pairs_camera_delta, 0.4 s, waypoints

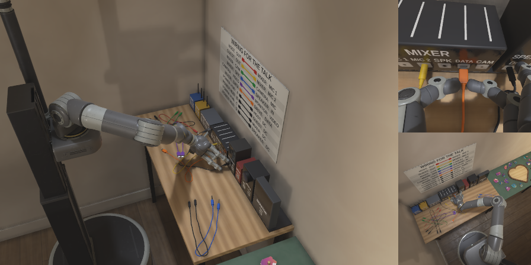R 94 112 1955, 71 39 59, 32 57 -76, 9, tips 0 -19 158, 30 96 176, 0 14 161, -30 97 175. Base. Camera 1382, -1 -77 -64

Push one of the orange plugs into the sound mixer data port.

position x=+9 y=-1 z=+2 rotation rx=+0.0 ry=+0.9 rz=+0.2 grip=-9 thumb thumb_x=+0 thumb_y=+18 thumb_z=-11 index index_x=+0 index_y=-1 index_z=+0 middle middle_x=+0 middle_y=-27 middle_z=-19 ring ring_x=+0 ring_y=-2 ring_z=+0 | base forward=+0 left=+0 turn_left=+0.0
